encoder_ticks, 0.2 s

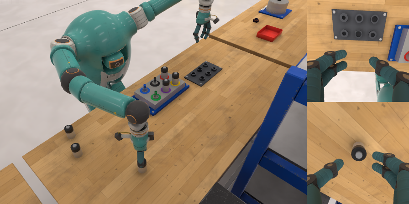R joints 116 51 -85 39 102 -94 -123, 672 -301 960, -1 0 -100, -73 68 1, 52, tips 0 -35 145, 12 34 147, -12 34 147. L joints 131 101 -85 108 -67 104 -52, 419 374 1071, -1 0 -100, 3 -100 0, 40, tips 0 29 145, 12 -28 147, -12 -27 146. Torso joints 408. Base. Camera 1052 -603 1700, -52 50 -70, 71 71 -2
3373,2625,1082,2492,3209,977,647,52,0,-35,145,12,34,147,-12,34,147,3543,3198,1084,3273,1291,3226,1460,40,0,29,145,12,-28,147,-12,-27,146,408,0,0,2048

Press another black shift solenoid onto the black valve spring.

3386,2633,1035,2508,3245,1000,652,46,0,-31,145,12,30,147,-12,29,147,3550,3199,1088,3271,1293,3234,1461,40,0,29,145,12,-28,147,-12,-27,146,405,0,0,2048
